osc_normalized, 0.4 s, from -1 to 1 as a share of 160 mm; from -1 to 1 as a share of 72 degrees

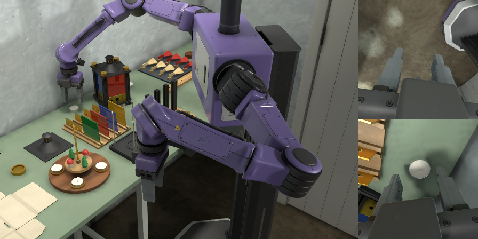R 583 -387 58, 0 0 -100, 94 -33 0, 55. L 330 429 271, 0 0 -100, -43 -90 0, 46. Base. Camera 400 1203 986, -14 -82 -55, -99 15 2

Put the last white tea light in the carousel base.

[0.001, -0.002, -0.007, 0.000, 0.000, 0.000, -0.17, 0.000, 0.000, 0.000, 0.000, 0.000, 0.000, 0.03, 0.000, 0.000, 0.000]
